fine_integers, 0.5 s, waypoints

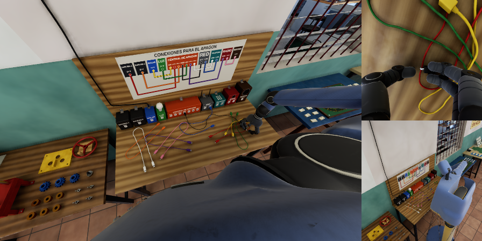R 431 -735 12, 1 1 -100, 96 26 1, 24, tips 0 -24 158, 15 22 161, -15 22 160. Base. Head -20 54. Camera 122 -36 885, 55 -20 -81, -34 -94 -1
43144,-73497,1226,19046,24948,136,2411,0,-2439,15841,1517,2246,16053,-1517,2199,16025,0,0,0,-3492,9438

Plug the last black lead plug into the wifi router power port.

43292,-73537,3204,19490,24627,139,2589,0,-2428,15839,1517,2356,16132,-1517,2500,16123,6,-1,3,-3487,9435
